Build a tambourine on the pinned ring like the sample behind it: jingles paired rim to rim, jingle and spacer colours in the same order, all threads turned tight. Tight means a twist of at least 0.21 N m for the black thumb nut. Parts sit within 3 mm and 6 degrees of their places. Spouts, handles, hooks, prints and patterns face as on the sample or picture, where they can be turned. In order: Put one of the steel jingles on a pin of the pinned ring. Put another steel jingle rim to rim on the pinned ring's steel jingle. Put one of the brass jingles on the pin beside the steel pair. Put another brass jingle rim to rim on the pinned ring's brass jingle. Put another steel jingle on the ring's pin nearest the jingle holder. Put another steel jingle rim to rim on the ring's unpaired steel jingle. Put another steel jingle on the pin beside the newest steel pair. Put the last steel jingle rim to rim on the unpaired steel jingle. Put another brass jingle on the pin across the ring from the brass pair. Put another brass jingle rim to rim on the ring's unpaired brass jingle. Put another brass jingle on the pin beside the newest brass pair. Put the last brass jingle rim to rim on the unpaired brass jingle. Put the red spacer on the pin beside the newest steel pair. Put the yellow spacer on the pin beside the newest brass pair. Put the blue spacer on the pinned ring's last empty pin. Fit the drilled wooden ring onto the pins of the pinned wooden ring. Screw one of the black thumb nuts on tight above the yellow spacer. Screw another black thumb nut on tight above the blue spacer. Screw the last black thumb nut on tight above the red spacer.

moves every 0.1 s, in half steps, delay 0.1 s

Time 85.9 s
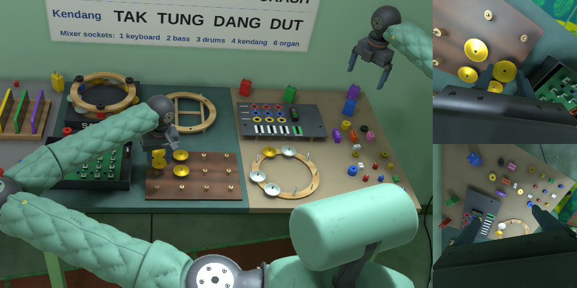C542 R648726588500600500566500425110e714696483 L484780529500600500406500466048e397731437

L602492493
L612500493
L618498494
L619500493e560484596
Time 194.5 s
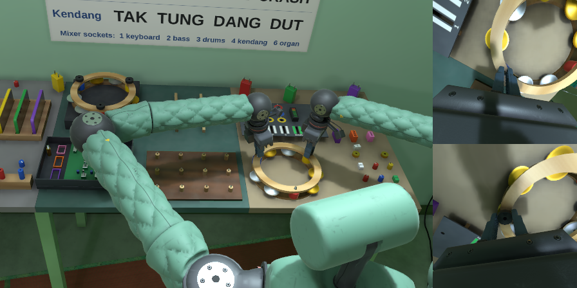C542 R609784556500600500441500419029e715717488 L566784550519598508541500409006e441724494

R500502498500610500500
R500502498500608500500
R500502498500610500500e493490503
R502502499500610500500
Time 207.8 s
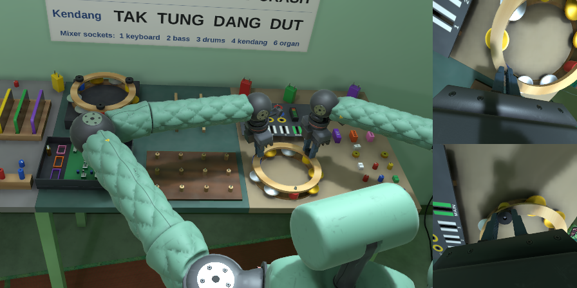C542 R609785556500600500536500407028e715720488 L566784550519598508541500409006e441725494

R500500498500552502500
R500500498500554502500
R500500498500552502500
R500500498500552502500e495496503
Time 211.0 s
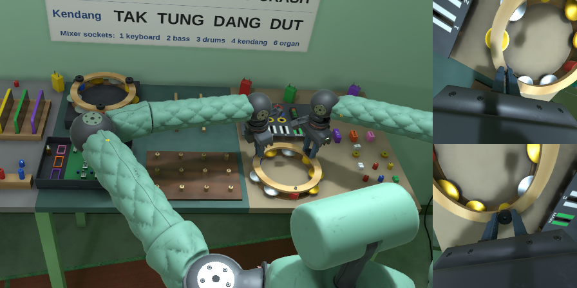C542 R609785556500600500455500589028e713710487 L566784550519598508541500409006e441724494

hold
hold
hold
hold
R503500497500498500514
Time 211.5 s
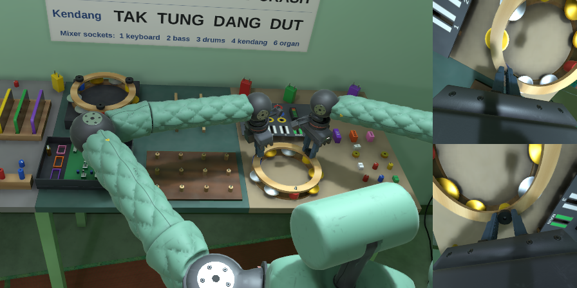C542 R609785556500600500449500586028e713710487 L566784550519598508541499409006e441724494

hold
hold
hold
R500502498500490500500
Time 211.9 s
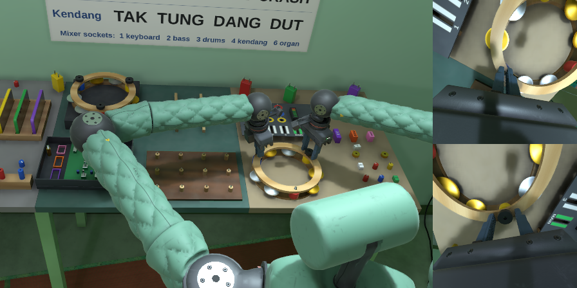C542 R609785556500600500448500585042e714710487 L566784550519598508540499409006e441724494

R500502498500456500500
R500500498500422500500
R500500498500406500500
R500500498502406500500
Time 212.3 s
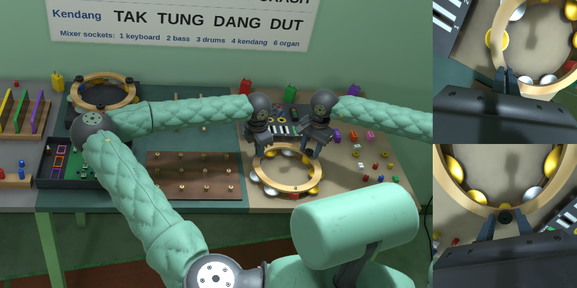C542 R609785556500600499420500561042e714712487 L566784550519598508540500409006e441724494

R500502498501402502500
R503500497500412502500e497512503
R503502497500446500500
hold
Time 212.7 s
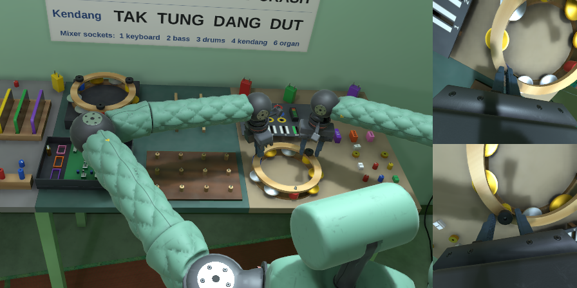C542 R609785556499600499400499501042e715715487 L566784550519598508541500409006e441725494

hold
R500500498500500500460
R500500498500500500460
R500502498500500500460
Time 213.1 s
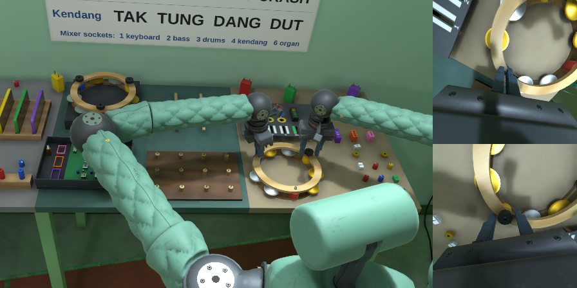C542 R609785556500600500400500497035e714714487 L566784550519598508541500409006e441725494

R502502499500500500470
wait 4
R500502498500506500500
R500502498500512500500
R500502498500512500500
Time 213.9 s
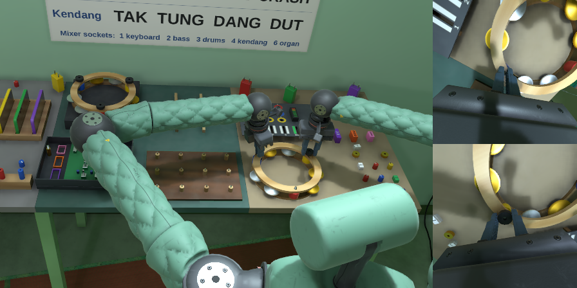C542 R609785556500600500400500498029e714714487 L566784550519598508541500409006e441725494

hold
hold
R500500498500500500500
hold
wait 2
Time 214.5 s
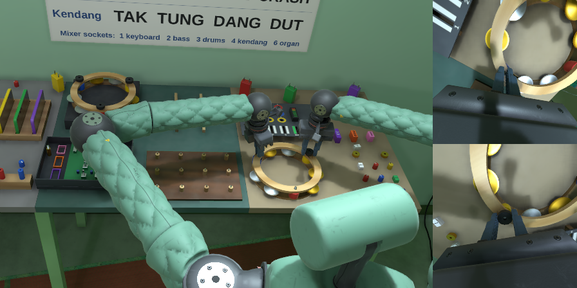C542 R609785556500600500400500502029e714714487 L566784550519598508541500409006e441725494

R500500498500500500513 L502500499500500500513
hold
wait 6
R503502497500502500500
hold
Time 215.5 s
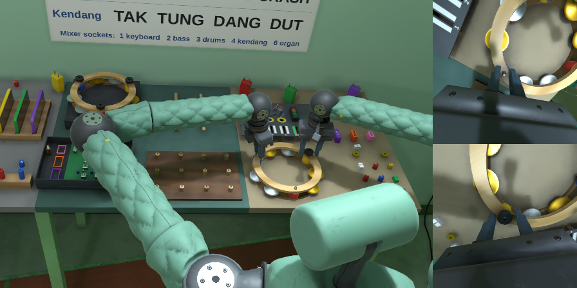C542 R609785556500600500400500502042e714714488 L566784550519598508541500409019e441725494

hold
R502500499
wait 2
R500488498 L501488496
R501476496 L501470496
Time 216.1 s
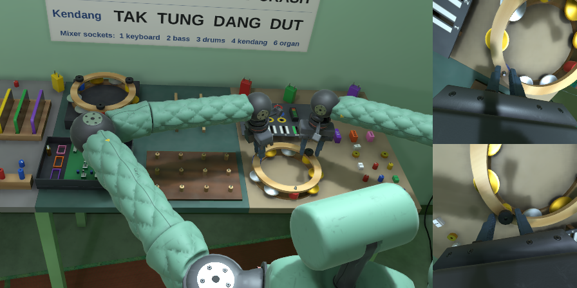C542 R609785556500600500400500503042e714714487 L566784550519598508541500409019e441725494

R503468497500506500500 L500440498
R503472497498512501500 L498420500500500500523
R501482496495522503500 L483420502500496500500e499466494
R501494496493530504500 L463438502500492502500
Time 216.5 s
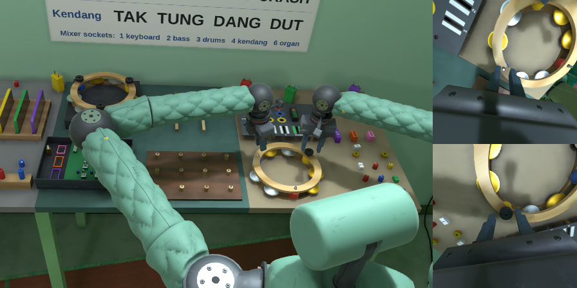C542 R609779556499600499400500507042e715712487 L566773550519598508541500409019e441721494

R499500496493534504500 L433464505498486501500
R499500498493536504500 L408486509495480503500
R499500498493536503500 L393498512497478503500e445508452
R500500498491536502500 L389500509497478503500e446502449
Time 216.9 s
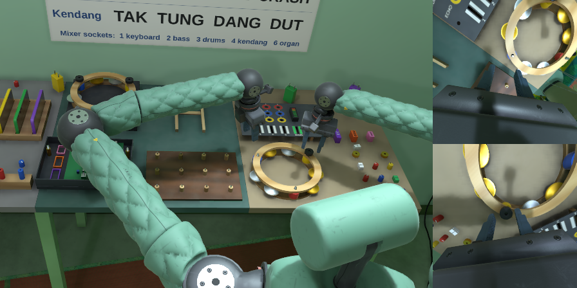C542 R609778555496600494405497530042e715713487 L553764552517598508549499413042e433718487

R501500496491536504500 L385500510497476503500
R499500496493536504500 L385500510495476503500
R499500498493534504500 L391500510495476503500
R500500498493536504500 L389500511495476503500e461510454
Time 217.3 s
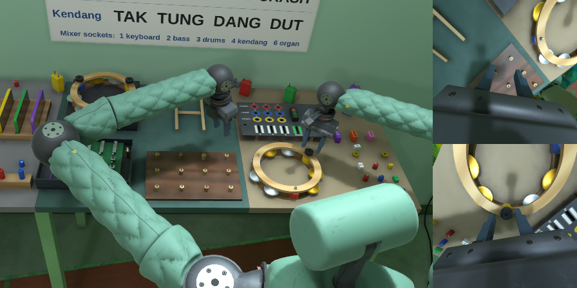C542 R609778555491599490416498554042e716713486 L529764555514599508563498422042e421719475

R500502498493534504500 L391502510497476503500e465504455
R501502496493534504500 L389500511497476505500e469506458
R500512498493526503500e497506503 L389500509497476505500e472508461
R502522499496516501500 L387500509497476503500e474508461
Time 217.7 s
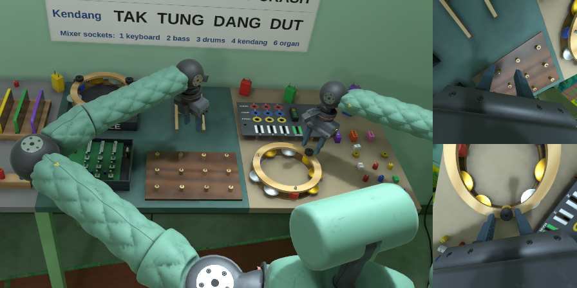C542 R608778555485598488432499573042e717714485 L506764557511599508576497435042e411721463

R500526498498508501500 L387500511497476503500e476510464
R501524496 L391500510495478503500e482510471
R502516499 L391500510495478503500e484504472
L389500509497476503500
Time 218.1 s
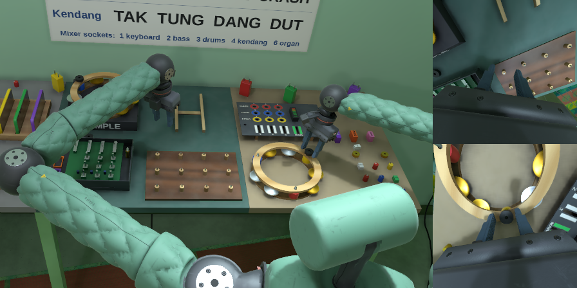C542 R608783555483598487438500579042e717715486 L481764560508600506586497449042e405723453

L389498509497476505500
L389500509497476505500
L391500510497478505500
L387500511497476503500e494498488
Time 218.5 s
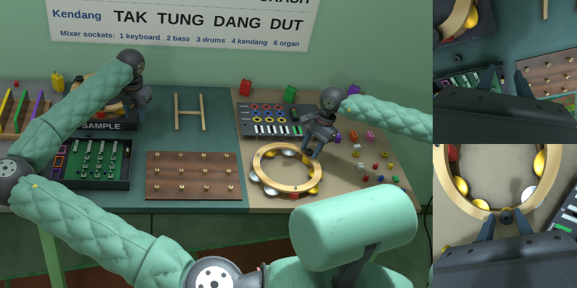C542 R608784555483598487438500579042e718716486 L458764562504600504593497464042e401725446

L389500509497476503500
L391498510497476503500
L402508508497480503500
L419518506497482503500
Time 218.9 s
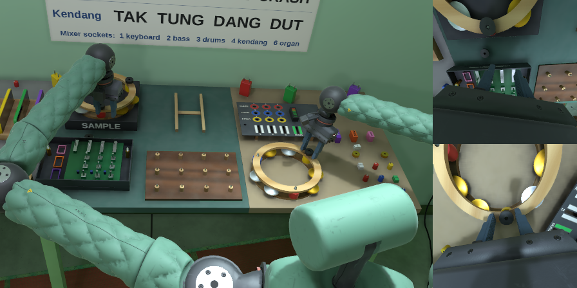C542 R608784555483598487438500579042e718716486 L434764565502600502598498481042e399725442

L444544503497488503500
L469570501500494502500
L487582501500498502500e504510509
L496580499
